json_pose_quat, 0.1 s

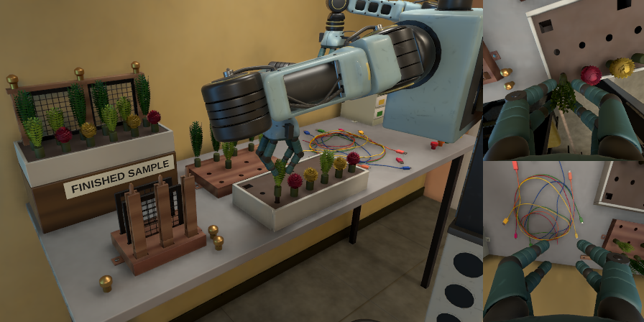R 483 -289 302, 0 0 -100, 0 100 0, 39, tips 19 -28 131, 19 27 131, -19 27 131, -19 -27 131. L 315 203 158, 0 0 -100, -42 -91 0, 20, tips 19 19 131, 19 -17 131, -19 -19 130, -19 17 131. Base. Camera -190 871 552, 63 -66 -41, -73 -69 0
{"right": {"position": [0.483, -0.289, 0.302], "rotation": [0.001, 0.000, -1.000, 0.000], "gripper": 0.039, "thumb": [0.019, -0.028, 0.131], "index": [0.019, 0.027, 0.131], "middle": [-0.019, 0.027, 0.131], "ring": [-0.019, -0.027, 0.131]}, "left": {"position": [0.315, 0.203, 0.158], "rotation": [0.001, -0.977, 0.213, -0.001], "gripper": 0.020, "thumb": [0.019, 0.019, 0.131], "index": [0.019, -0.017, 0.131], "middle": [-0.019, -0.019, 0.130], "ring": [-0.019, 0.017, 0.131]}, "base": [0.000, 0.000, 0.000]}

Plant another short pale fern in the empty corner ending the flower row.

{"right": {"index": [0.019, 0.028, 0.131], "middle": [-0.019, 0.028, 0.131], "ring": [-0.019, -0.028, 0.131]}, "left": {"position": [0.315, 0.203, 0.143], "gripper": 0.005, "thumb": [0.019, 0.015, 0.130], "index": [0.019, -0.013, 0.129], "middle": [-0.019, -0.016, 0.129], "ring": [-0.019, 0.013, 0.129]}}
